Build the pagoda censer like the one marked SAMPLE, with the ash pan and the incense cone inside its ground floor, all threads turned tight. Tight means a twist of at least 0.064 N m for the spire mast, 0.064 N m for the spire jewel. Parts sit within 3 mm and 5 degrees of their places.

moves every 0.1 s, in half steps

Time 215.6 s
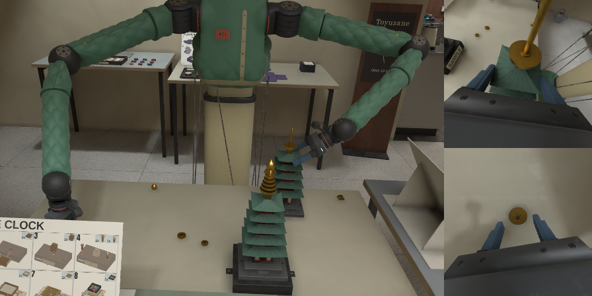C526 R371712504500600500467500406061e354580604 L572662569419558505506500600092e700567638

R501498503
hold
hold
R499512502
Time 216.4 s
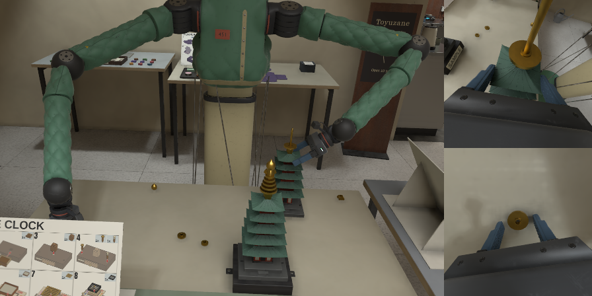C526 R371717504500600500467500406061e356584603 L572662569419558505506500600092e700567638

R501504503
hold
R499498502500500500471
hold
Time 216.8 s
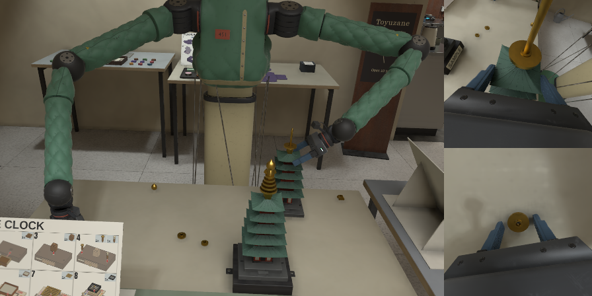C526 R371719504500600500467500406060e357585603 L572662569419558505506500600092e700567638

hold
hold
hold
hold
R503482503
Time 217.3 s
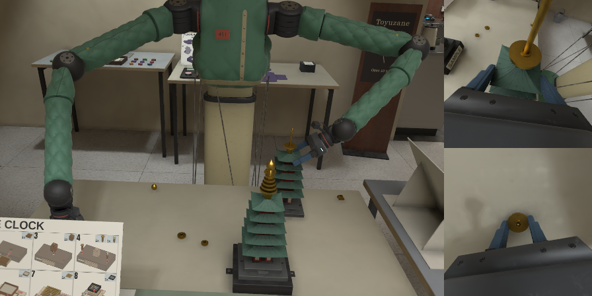C526 R371719503500600500467500406040e357585603 L572662569419558505506500600092e700567638

R513464506
R541454516e495474496
R572450525e493468496
R593444532e496468492
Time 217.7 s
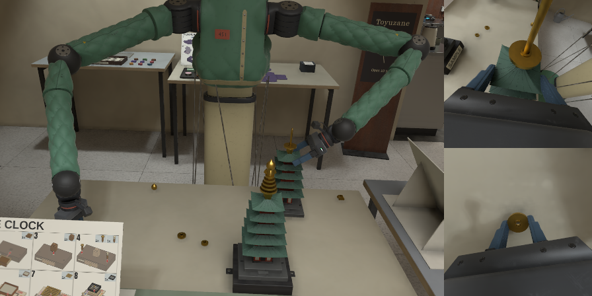C526 R381711506500600500467500406040e353578604 L572662569419559505506500600092e700567638

R604442536e498470493
R614438537e501470490
R613442539e507478485
R612440539e513480479
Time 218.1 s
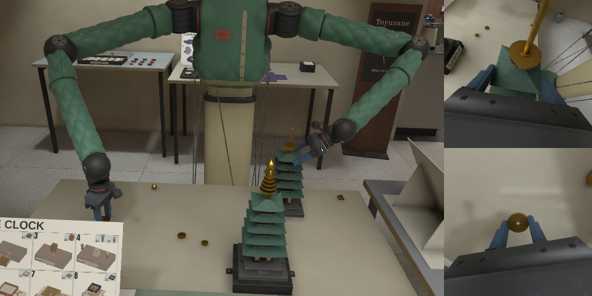C526 R404698514500600500467500406040e351570604 L572662569419558505506500600092e700567638

R610442538e516482478
R612442539e519484475
R615442540e525486468
R613442539e528490467
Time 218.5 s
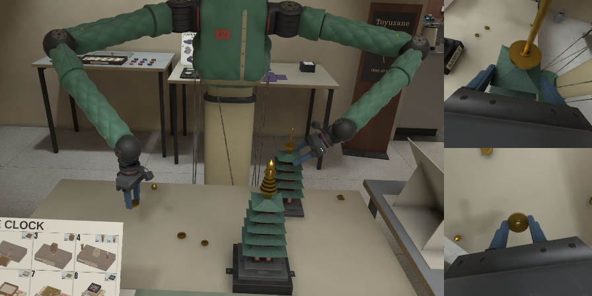C526 R429686523500600500467500406040e353565600 L572662569419558505506500600092e700567638

R612444539e534486461
R612442539
R614440537
R610444538e547494454
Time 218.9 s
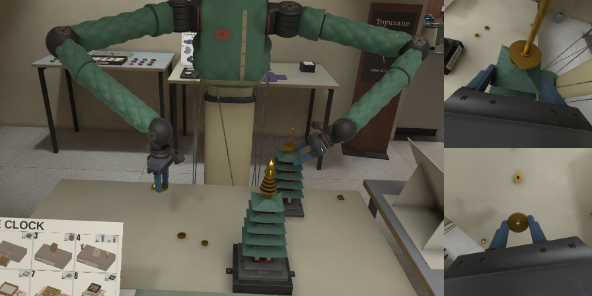C526 R454673531500600500466500406040e359561593 L572662569419558505506500600092e700567638

R612442539e552488450
R612442539e557484447
R609444540e561490448
R612442539e568488446
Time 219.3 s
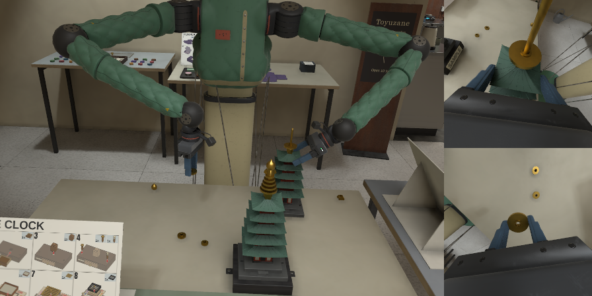C526 R479661539500600500467500406040e371558583 L572662569419558505506500600092e700568638

R609444540
R609444540
R612442539e584490448
R610442538e588482449
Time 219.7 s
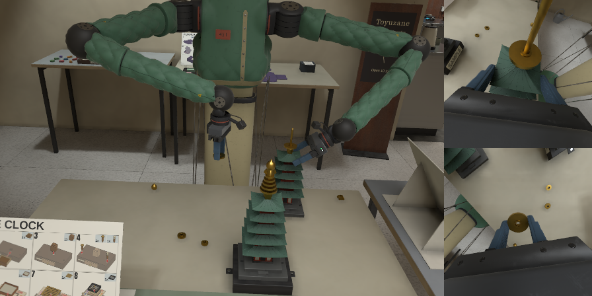C526 R504649547500600500466500406040e387554572 L572662569419558505506500600092e700567638

R611442540e596486451
R609446540e596490456
R610446538e600488459
R611444540e603486462
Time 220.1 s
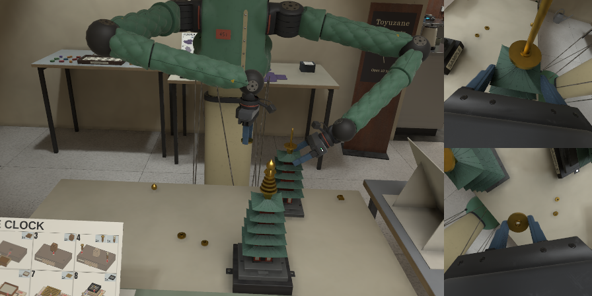C526 R529637556500600500467500406040e408550562 L572662569419558505506500600092e700567638

R609446540e605486467
R613446541e613486470
R612448539e613490476
R602456535e609494483
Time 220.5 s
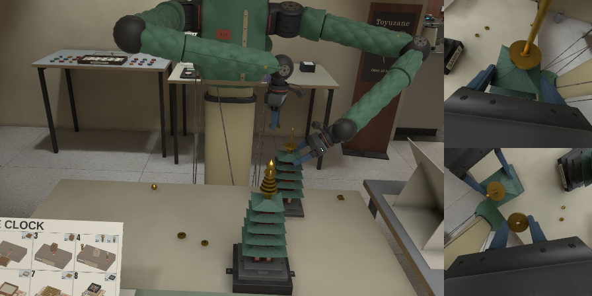C526 R554626564499600500467500406040e431545556 L572662569419558505506500600092e700567638

R590466534e599498488
R561490524e571508494
R534512513
R510528508
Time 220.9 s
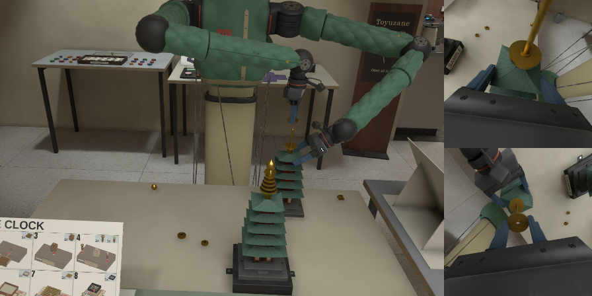C526 R569624569499600500467500406040e446546554 L572662569419558505506500600092e700567638

R501526503
R497518501
hold
hold
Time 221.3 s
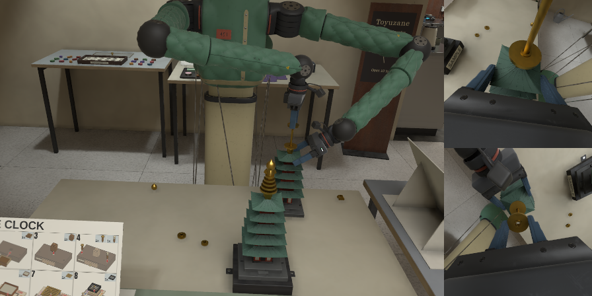C526 R570629569500600500467500406040e447548554 L572662569419558505506500600092e700567638

hold
hold
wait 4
R495496503
hold
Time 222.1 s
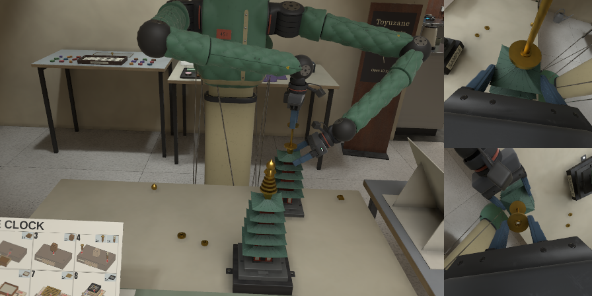C526 R570628569500600500467500406040e447548554 L572662569419558505506500600092e700567638

hold
hold
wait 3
R499500504
R501504504
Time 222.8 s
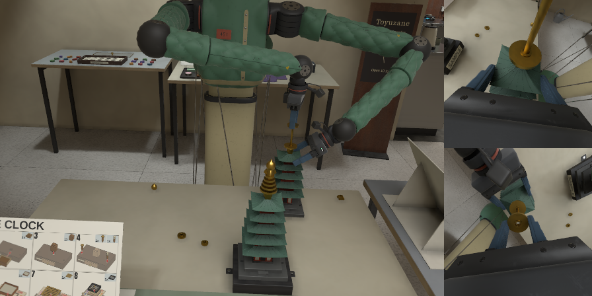C526 R570629569500600500467500406040e447548554 L572662569419558505506500600092e700567638

R501508504
R499508502
R497506501
R497506501
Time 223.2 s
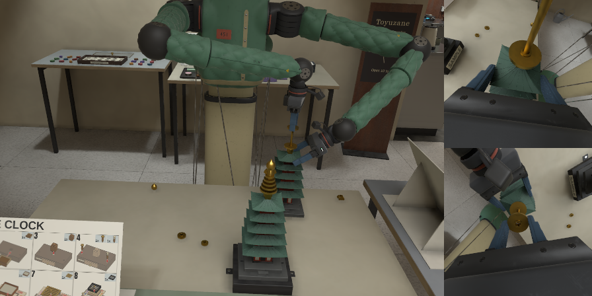C526 R570631569500600500467500406040e447550554 L572662569419558505506500600092e700567638

R497508503
R497508503
R497506503
hold
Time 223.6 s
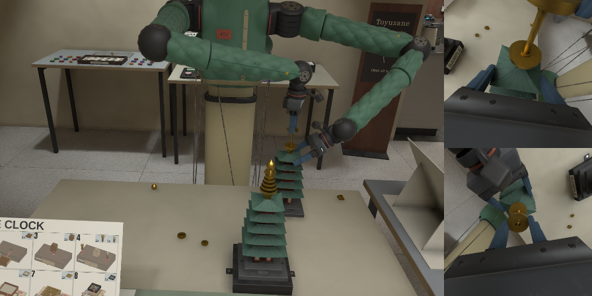C526 R570634569500600500467500406040e447551554 L572662569419558505506500600092e700567638

hold
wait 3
R499510502
R499524502
R497538503e515520501
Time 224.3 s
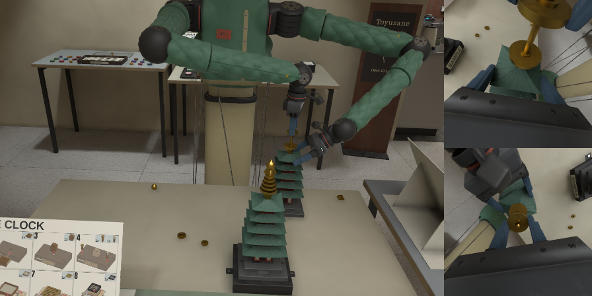C526 R570637569500600501467500406040e448554554 L572662569419558505506500600092e700567638

R497544501e516524501
R499542502
R497536503
R497520503
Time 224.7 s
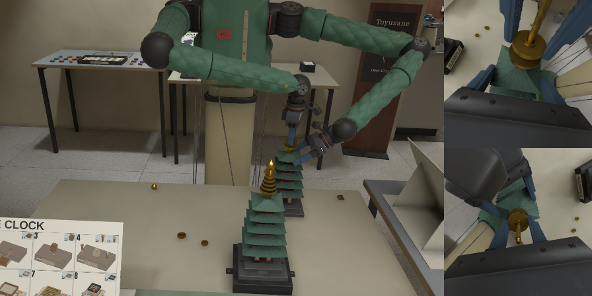C526 R570646569500600500467500406040e449558554 L572662569419558505506500600092e700567638

R499508502500500500515
R499500502
hold
hold
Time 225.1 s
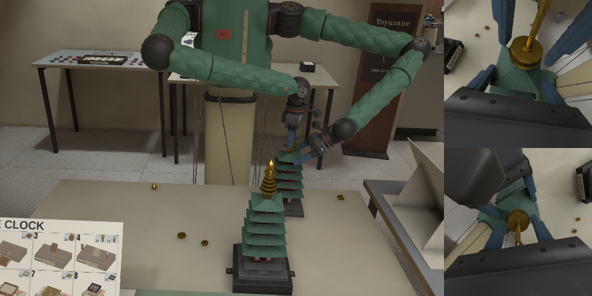C526 R570648569500600501467500406055e449559554 L572662569419558505506500600092e700567638

hold
hold
R497472503
R497442503
R497414501498502499500
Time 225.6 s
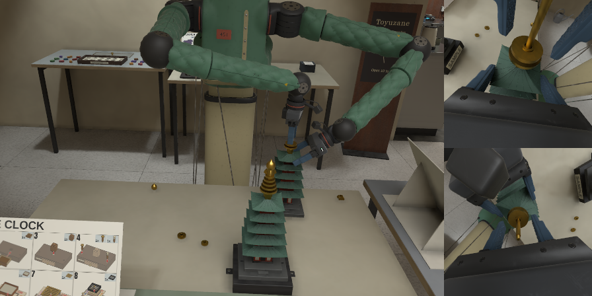C526 R570642569500600501467500406055e448556554 L572662569419558505506500600092e700567638

R492398499498504499497e490446497 Le496506492
R476408496501506498500e477448499
R458438493501508498500e459472503
R435470485499510497500e437492507
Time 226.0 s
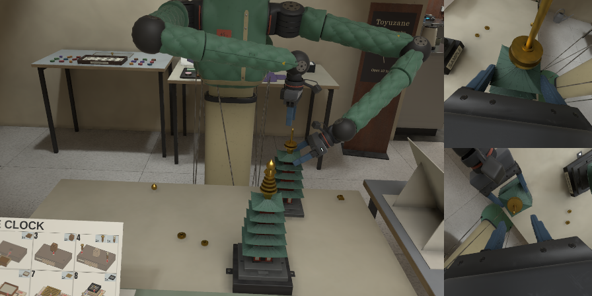C526 R565624568501600500462500407052e441545554 L572662569419558505506500600092e700567638

R413494478499514497500e412504511
R393518473499518497500e398516517
R385534473499520497500e391520523
R383544470497520495500
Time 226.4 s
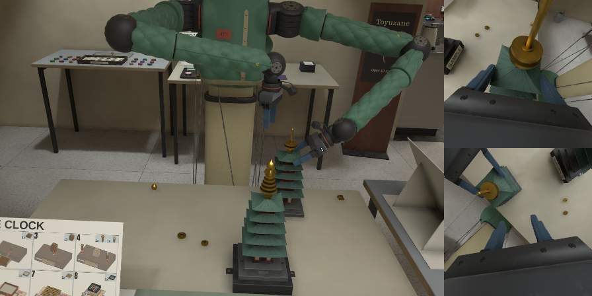C526 R543627562503600498451500413052e418546559 L572662569419559505506500600092e700567638

R387546467497520495500
R387548461497520497500
R390550456497520497500e409524542
R394550451497520497500
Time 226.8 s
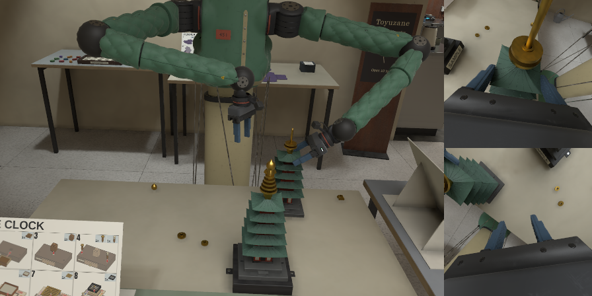C526 R519638553506600495438500421052e394552568 L572662569419558505506500600092e700567638

R393550446497522497500
R396550445497520497500
R397550441495520496500e438520543
R400550440495520496500
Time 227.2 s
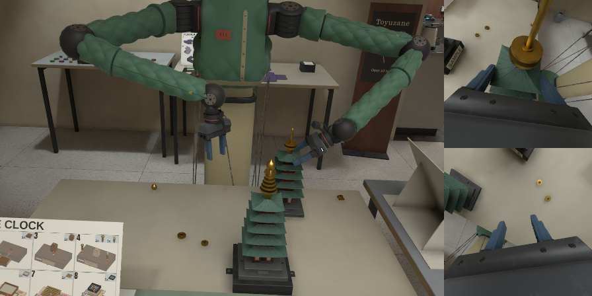C526 R496650540508599492426501432052e375557579 L572662569419558505506500600092e700567638

R400548438494520498500
R401548436496522499500
R403548437496520499500e470520528
R402550432495520496500e475520525
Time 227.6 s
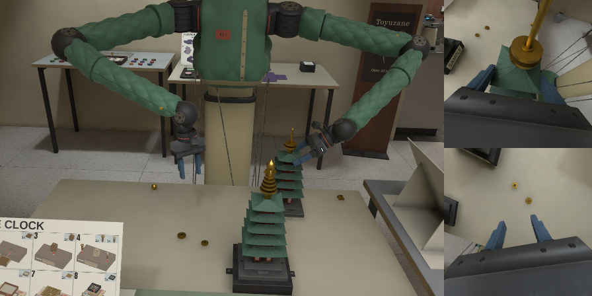C526 R474662525508599488417500445052e365562588 L572662569419558505506500600092e700567638

R404548433495520496500e480526523
R398550431494522498500e486528518
R403548430494522498500e491528514
R403550428494520498500e500530506
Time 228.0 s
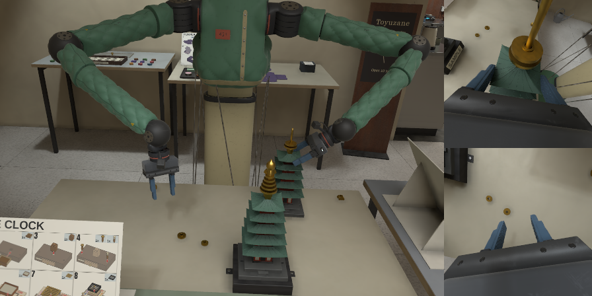C526 R452673509508598484409501459052e360567594 L572662569419558505506500600092e700567638

R405548429494520500500e506528500
R403548428492520499500e509530499
R405548429492520498500e515534494
R402548428494522498500e523538487
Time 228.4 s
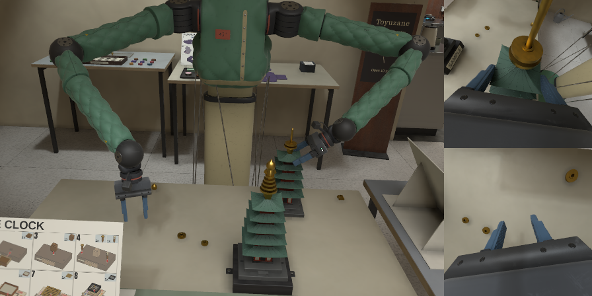C526 R431685493506597478404500473052e359572595 L572662569419558505506500600092e700567638

R403550428494522500500e528540484
R405548429494520500500e533540481
R405550429494518500500e545548473
R411548431494514500500e552552471
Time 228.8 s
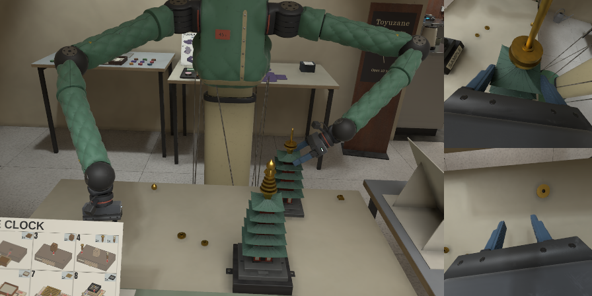C526 R410696477503597475401500488052e364579593 L572662569419558505506500600092e700567638

R416548435496512501500e561558469
R431544448e563556468
R450536459
R475532475498502499500
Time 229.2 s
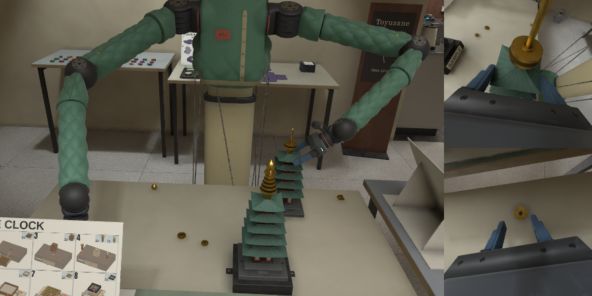C526 R394707465502596473400500494052e374589588 L572662569419558505506500600092e701567638

R495526488
R505514497
hold
hold
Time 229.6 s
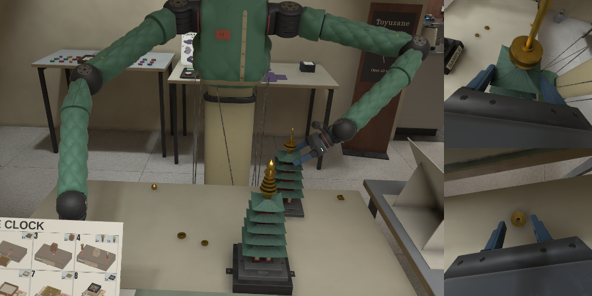C526 R393711463502596473400500495052e377593587 L572662569419558505506500600092e700567638

R499498502
R499498502
hold
hold
hold
